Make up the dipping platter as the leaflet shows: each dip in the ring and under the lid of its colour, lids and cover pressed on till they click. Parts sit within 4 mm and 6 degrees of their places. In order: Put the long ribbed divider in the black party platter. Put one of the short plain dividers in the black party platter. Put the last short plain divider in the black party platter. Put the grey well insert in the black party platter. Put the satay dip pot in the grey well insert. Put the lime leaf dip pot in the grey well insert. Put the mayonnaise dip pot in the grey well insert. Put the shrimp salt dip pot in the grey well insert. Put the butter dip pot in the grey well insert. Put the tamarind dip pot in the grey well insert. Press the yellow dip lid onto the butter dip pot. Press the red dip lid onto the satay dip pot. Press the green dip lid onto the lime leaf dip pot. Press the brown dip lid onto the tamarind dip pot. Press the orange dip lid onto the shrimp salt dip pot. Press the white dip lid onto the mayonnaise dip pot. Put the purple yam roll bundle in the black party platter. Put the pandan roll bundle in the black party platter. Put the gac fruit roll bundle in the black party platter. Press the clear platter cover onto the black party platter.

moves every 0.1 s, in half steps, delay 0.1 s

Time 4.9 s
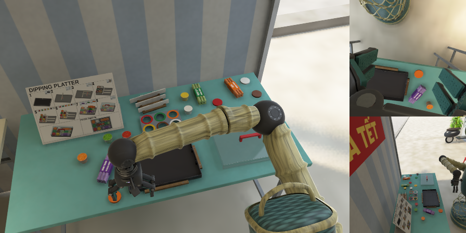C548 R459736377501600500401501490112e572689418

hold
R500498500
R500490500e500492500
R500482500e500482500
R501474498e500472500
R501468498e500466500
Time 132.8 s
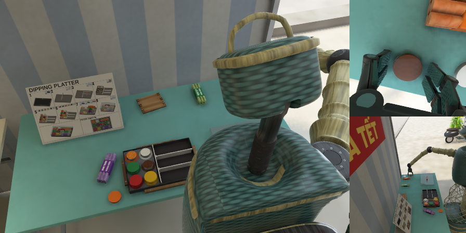C548 R612806571501600500477501597055e655685478

R501498498500500500490
R500498500500500500490
R498494499500500500490
R498468499
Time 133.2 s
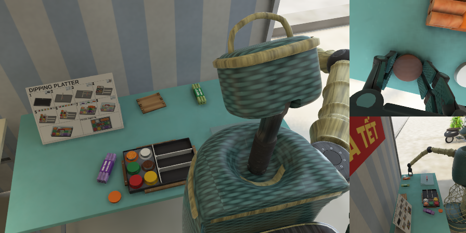C548 R612806570501600499477501597054e655684478

R497434497
R485402488
R469388475
R443402454
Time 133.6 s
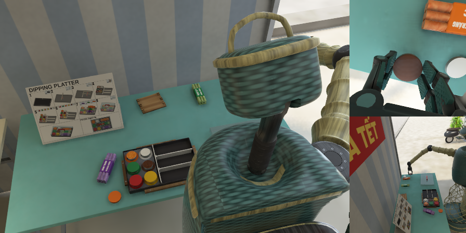C548 R611793570501600500477500597054e659677476

R420426436
R407456426
R401478420
R398492415
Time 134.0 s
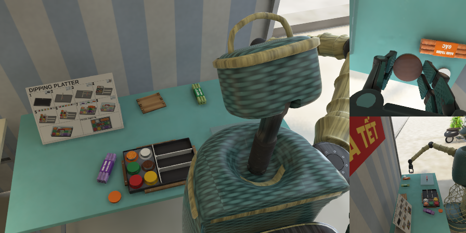C548 R593776555501600500477500597054e660662473

R398498416
R396500416
R395500418
R394500415
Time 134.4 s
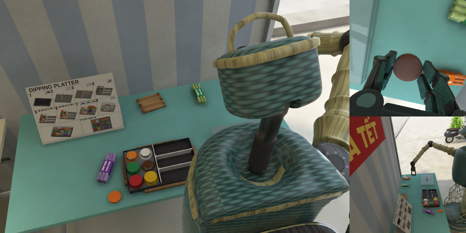C548 R571776537501600500477500597054e653657476

R396500416
R397500418
R399500419
R398500416
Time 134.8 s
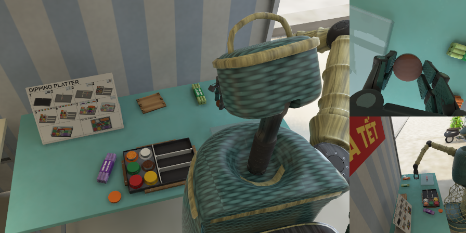C548 R551776521501600500477500597054e644654480

R398498416
R398498416
R399500417
R398502416
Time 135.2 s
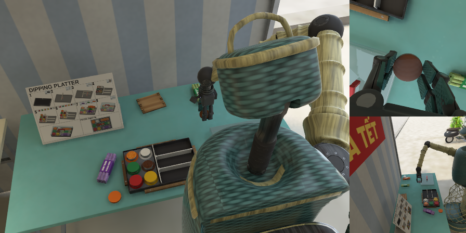C548 R526776501501600500477500597054e622651485

R399500419e412502515
R399498417e405508512
R398500416
R398500416
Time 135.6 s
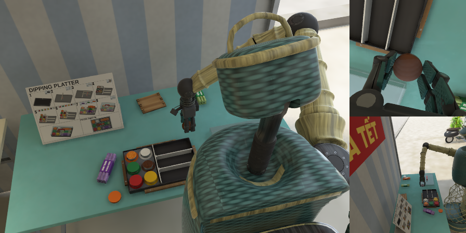C548 R504776483501600500477500597054e600652488

R398500416
R399502419
R399506417
R402514420
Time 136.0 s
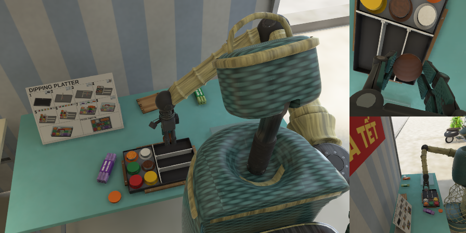C548 R484776467501600500477500597054e582652487

R409526425
R435540446
R466546472
R489532489
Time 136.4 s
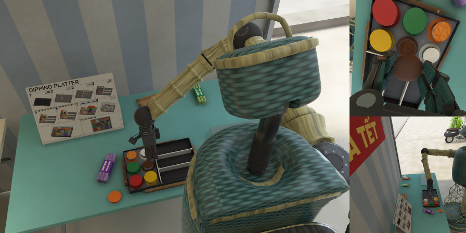C548 R465782452502600500477500597054e560658484

R498510499
hold
hold
hold
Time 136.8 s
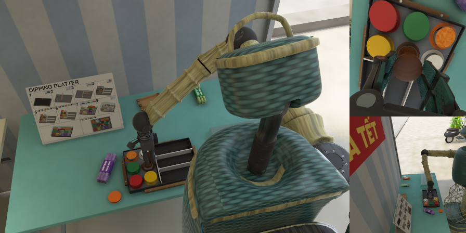C548 R464786450501600500477500597054e557661484

hold
R503500503
hold
R502500501
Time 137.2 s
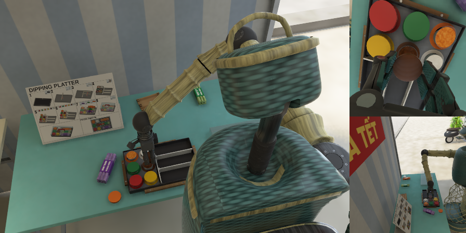C548 R464786450501600500477500597054e557661484

hold
hold
R491518494
R485538490
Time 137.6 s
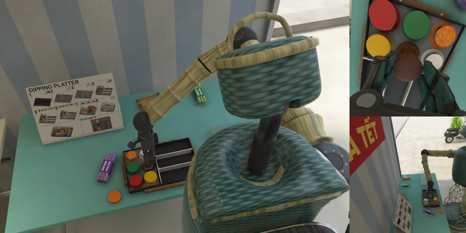C548 R463787450501600500477500597054e557662484

R485542490
R489534496501500503500
R495528496
R499526497
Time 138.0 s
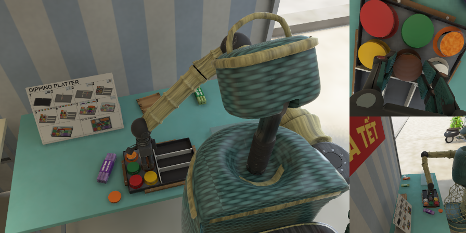C548 R461796449500600500477500597054e553668483

R500524500
R500522500
R500520500
hold
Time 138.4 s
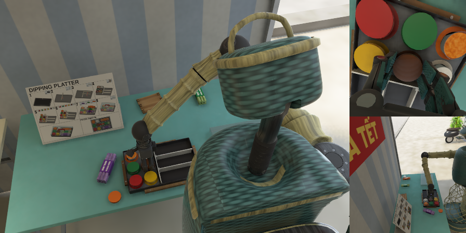C548 R461797449500600500477500597054e552669483

hold
R500510500
R500504500500500500510
R500502500500500500505
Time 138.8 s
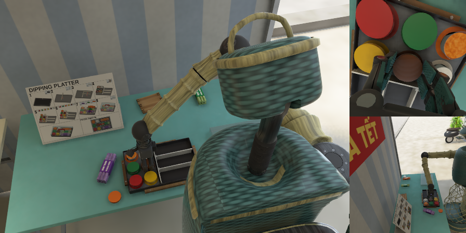C548 R461798449500600500477500597061e552669483

R500494500
R499468497
R491444490500500500521
R468434468
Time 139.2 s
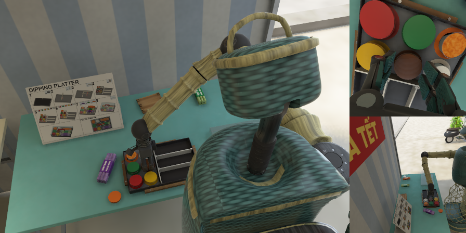C548 R460791448500600500477500597061e553665483

R443440439
R422460420
R417482416501500498500
R416498413
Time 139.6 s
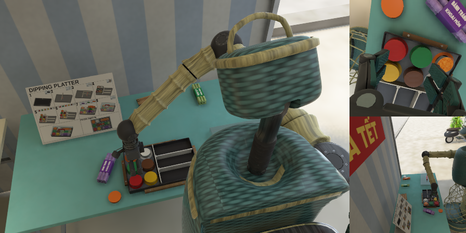C548 R447783434500600500477500597080e543661478

R416506413
R420526414
R429542424
R455554452e458578477
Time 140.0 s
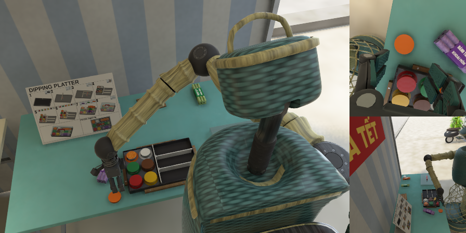C548 R428788414501600500477500597080e518669464

R481552482e498596506
R498534499
Re505524504
R499500497
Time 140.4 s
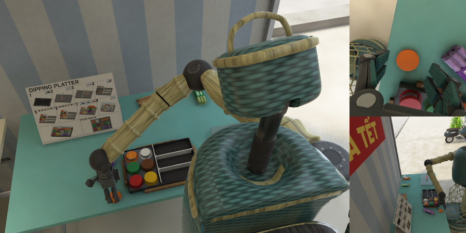C548 R425795412501600500477500597080e518683465

hold
hold
hold
R502500501
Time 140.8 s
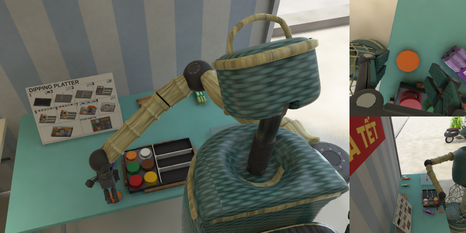C548 R425795412500600500477500597080e518683465

R502500501
hold
R500500500
hold
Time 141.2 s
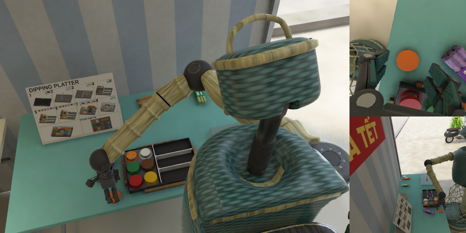C548 R426795412500600500477500597080e518683465

hold
R500522500e504534501
R500542500e511572504
R500548500e516584504
R502542501e516578502
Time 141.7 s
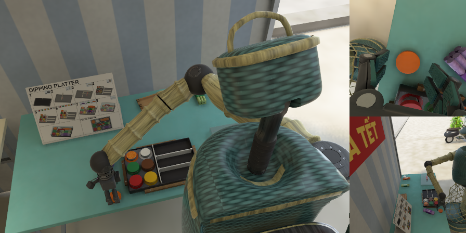C548 R425799412501600500477500597080e520690466

R502526501e514556501
R500512500501500503460e510532502
R500504500502500501460e504518500
R500500500500500500460e504504501
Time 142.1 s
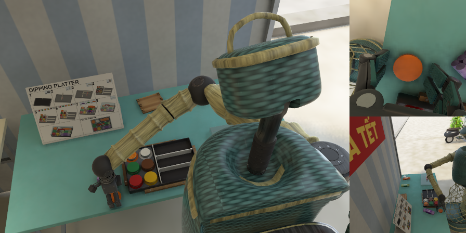C548 R426806412500600501477499597071e523704466

R500500500500500500460
R500494500500500500490
R501468498500500500490
R503436503500500500490
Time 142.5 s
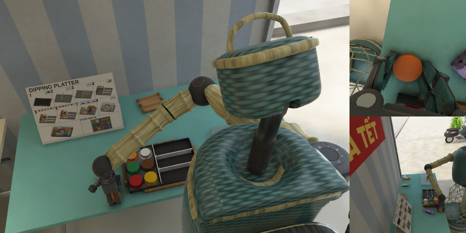C548 R426805412500600500477500597054e523702467

R509408525
R518398552
R528420582
R537450607e575468545
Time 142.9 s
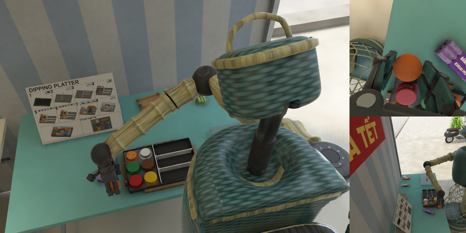C548 R428785419500600501477499597054e531689474

R542476622e580486542
R543492625
R541504624
R542512618
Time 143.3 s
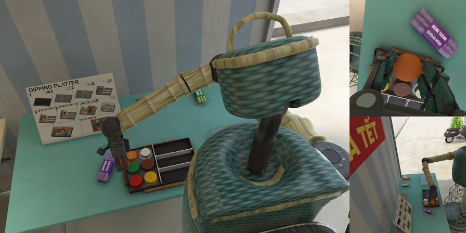C548 R437781446500600500477500597054e548687482

R531520590
R521528556
R509522525
R502508507
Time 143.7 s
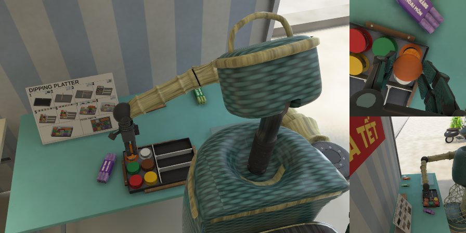C548 R444785463500600500477500597054e555689484

hold
hold
R499500497
hold
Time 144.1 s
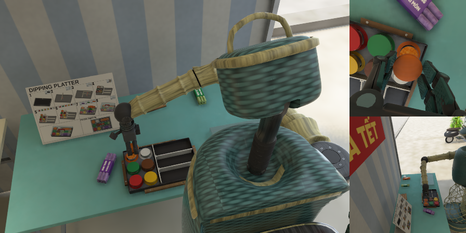C548 R444786463500600500477500597054e555689484

hold
R497498497
hold
R499500497
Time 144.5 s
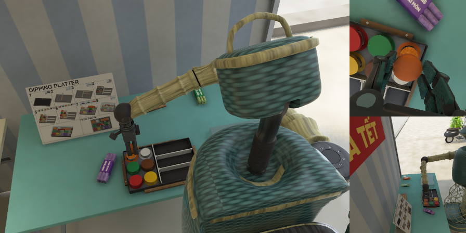C548 R443786463500600500477500597054e554689484

hold
hold
R494520500
R487538499
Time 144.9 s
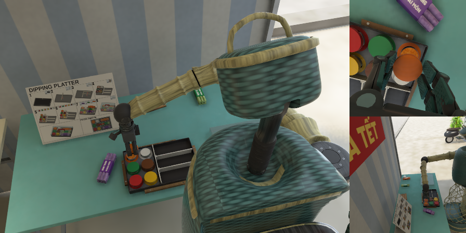C548 R443786462500600500477500597054e554689484

R488542497
R492534499
R498528499500500500500
R500524500
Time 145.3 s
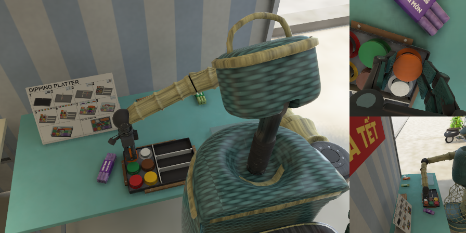C548 R441795462501600500477500597054e551695482

R500522500
R498522499
hold
R500518500
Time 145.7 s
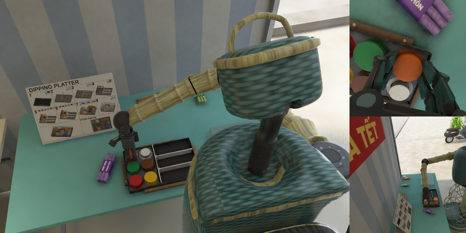C548 R441797462501600501477500597054e550696482

hold
hold
R500510500e504514500
R500502500500500500510e500506500
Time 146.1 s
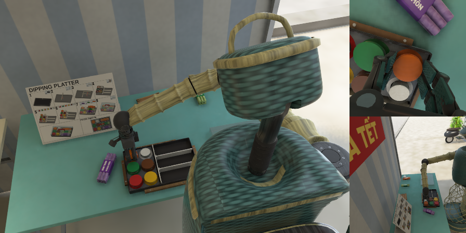C548 R441797462501600500477500597054e551696482

R500502500500500500504e500502500
hold
R499498497
R501494498
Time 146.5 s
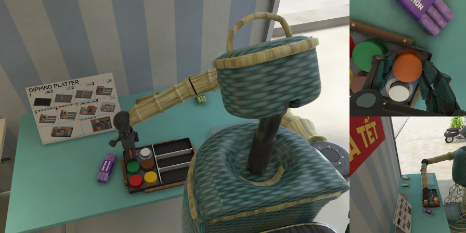C548 R441798462501600500477500597059e551697482

R500476500
R500450500
R500424500
R500410500
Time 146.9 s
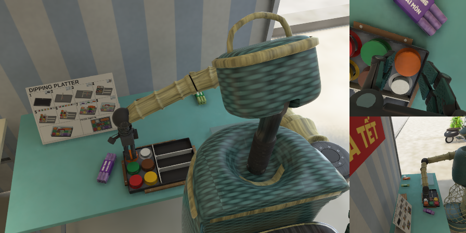C548 R441788462500600500477500597059e552690483

R500422500
R500446500
R500472500
hold
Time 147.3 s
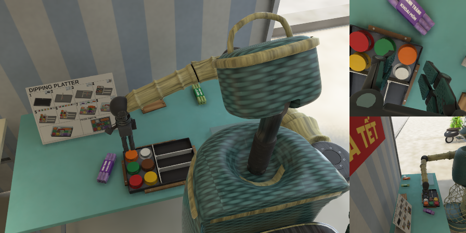C548 R441775462500600500477500597059e554683484

hold
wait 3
R501500503
hold
hold
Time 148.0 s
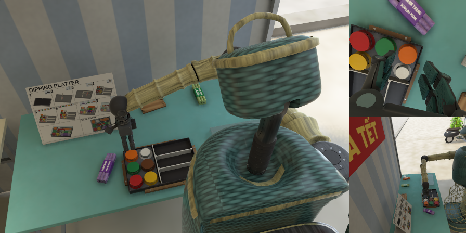C548 R441775462501600500477500597059e554683484

hold
B498500496
B493500486
B487500473
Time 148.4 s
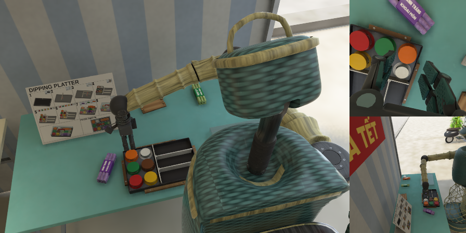C548 R442775463501600500478500598059e557683483

R503496497 B481501460
B475501447
R504498500 B470502438
B466502431
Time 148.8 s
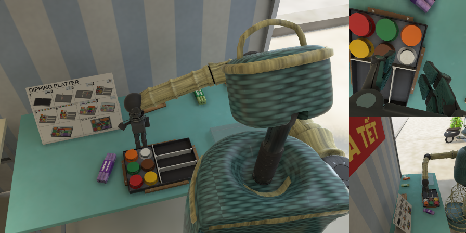C548 R462775467501600500491500600059e581683469

B465502429
B464502427
R500500500 B465502429
B468502435
